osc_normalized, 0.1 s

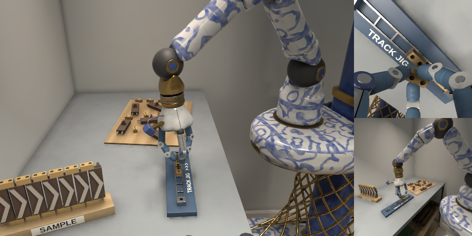R 505 145 918, -9 8 -99, 5 -100 -8, 13, tips 0 -13 146, 13 7 146, -13 8 146. Base. Camera 678 843 1375, -21 -88 -43, -97 24 -1

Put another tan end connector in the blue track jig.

[0.012, 0.050, -0.038, -0.004, 0.009, -0.080, 1.00, 0.000, 0.000, 0.000, 0.000, 0.000, 0.000, 0.000, 0.000, 0.000, 0.000, 0.000, 0.000]
